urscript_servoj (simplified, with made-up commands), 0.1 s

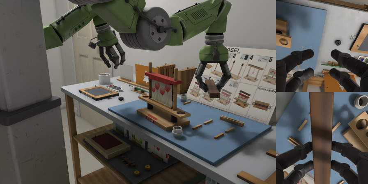R joints 19 -27 69 64 47 -129 -82, 438 -320 163, 5 -1 -100, -33 94 -3, 24, tips 19 -20 146, 18 21 146, -18 20 146, -18 -21 146. L joints -14 -28 52 96 42 -123 -47, 462 106 213, 34 -8 -94, 23 97 1, 28, tips 19 22 147, 18 -22 146, -18 -22 146, -18 22 147. Torso joints 793. Base. Camera -356 -483 381, 83 48 -29, 50 -87 -2
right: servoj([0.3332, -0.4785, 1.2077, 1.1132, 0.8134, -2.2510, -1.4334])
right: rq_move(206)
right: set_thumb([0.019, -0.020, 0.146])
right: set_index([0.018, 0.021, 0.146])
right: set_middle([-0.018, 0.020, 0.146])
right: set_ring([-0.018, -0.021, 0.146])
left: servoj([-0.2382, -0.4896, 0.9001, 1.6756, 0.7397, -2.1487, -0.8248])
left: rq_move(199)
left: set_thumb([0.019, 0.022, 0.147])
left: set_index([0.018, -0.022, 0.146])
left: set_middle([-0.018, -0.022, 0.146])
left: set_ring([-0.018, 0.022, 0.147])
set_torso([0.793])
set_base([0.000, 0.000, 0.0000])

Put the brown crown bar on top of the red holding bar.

right: servoj([0.2634, -0.3920, 1.2790, 1.0190, 0.8935, -2.3647, -1.4341])
right: rq_move(235)
right: set_thumb([0.019, -0.007, 0.141])
right: set_index([0.018, 0.002, 0.138])
right: set_middle([-0.018, 0.000, 0.138])
right: set_ring([-0.018, -0.002, 0.139])
left: servoj([-0.2380, -0.4908, 0.9004, 1.6767, 0.7403, -2.1488, -0.8249])
left: set_index([0.018, -0.021, 0.146])
left: set_middle([-0.018, -0.022, 0.147])
left: set_ring([-0.018, 0.021, 0.147])
set_base([0.000, 0.000, 0.0001])
